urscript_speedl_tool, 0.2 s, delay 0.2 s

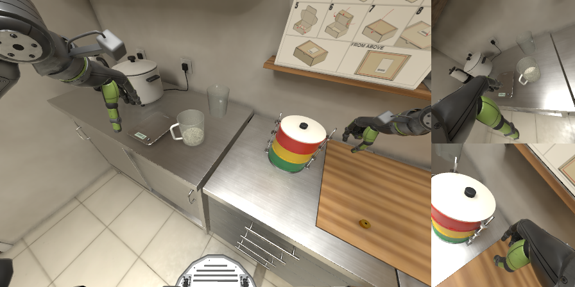R 463 368 354, 0 100 0, 4 0 100, 22, tips 15 21 125, 15 72 125, 7 44 74, -10 40 66, -21 39 60. L -226 224 324, 0 100 0, 0 0 -100, 96, tips 15 12 123, 21 -106 124, 4 -106 125, -13 -107 122, -28 -104 102. Base. Head 0 46. Camera 541, 0 72 69, 100 0 0

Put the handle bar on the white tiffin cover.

speedl(in_tool([0.000, 0.000, 0.000, 0.00, 0.00, 0.00]), a=5) # right
rq_move(196) # right
set_thumb([0.000, 0.000, 0.000]) # right
set_index([0.000, 0.000, 0.000]) # right
set_middle([0.000, 0.000, 0.000]) # right
set_ring([0.000, 0.000, 0.000]) # right
set_little([0.000, 0.000, 0.000]) # right
speedl(in_tool([0.000, 0.000, 0.000, 0.00, 0.00, 0.00]), a=5) # left
rq_move(0) # left
set_thumb([0.000, 0.000, 0.000]) # left
set_index([0.000, 0.000, 0.000]) # left
set_middle([0.000, 0.000, 0.000]) # left
set_ring([0.000, 0.000, 0.000]) # left
set_little([0.000, 0.000, 0.000]) # left
set_base([0.000, 0.000, -0.35])
set_head([0.00, 0.00])
